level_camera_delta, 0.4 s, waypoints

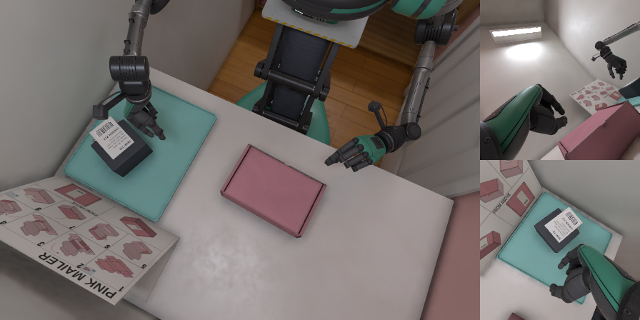R -228 739 290, 42 81 -42, -75 57 35, 21, tips 15 22 124, 15 72 126, 6 44 74, -10 40 66, -21 39 60. L 229 749 219, -81 43 -39, 39 90 17, 0, tips 15 -38 124, 16 -56 125, 6 -44 74, -10 -40 66, -22 -39 60. Base. Camera 1696, -1 96 29, 100 1 0

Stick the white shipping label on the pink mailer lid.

R357508544507531501501t500499500i499501500m500500500r500500500l500500500 L500500500t500500500i500500500m500500500r500500501l500500500 B500500500
